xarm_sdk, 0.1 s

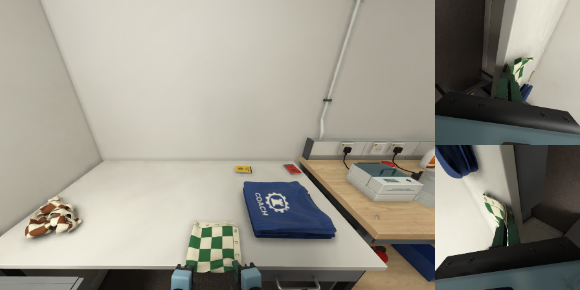R 408 -60 877, 82 26 -51, -53 0 -85, 5. L 409 84 873, 84 -10 -53, 53 -1 85, 4. Base. Head 0 25. Camera 147 0 1441, 91 0 -42, 0 -100 0
right.set_servo_cartesian([408.2, -60.1, 877.1, -121.3, 7.7, -77.3])
right.set_gripper_position(40)
left.set_servo_cartesian([409.1, 84.1, 872.9, 121.8, 2.4, 85.0])
left.set_gripper_position(29)
base.move(0.0, 0.0, 0.0)
head.move(0.0, 25.1)

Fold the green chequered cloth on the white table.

right.set_servo_cartesian([410.2, -60.1, 881.1, -121.2, 7.7, -77.3])
right.set_gripper_position(35)
left.set_servo_cartesian([411.2, 84.1, 877.0, 122.3, 2.4, 85.0])
left.set_gripper_position(0)
base.move(0.2, 0.1, 0.0)
head.move(0.0, 25.2)
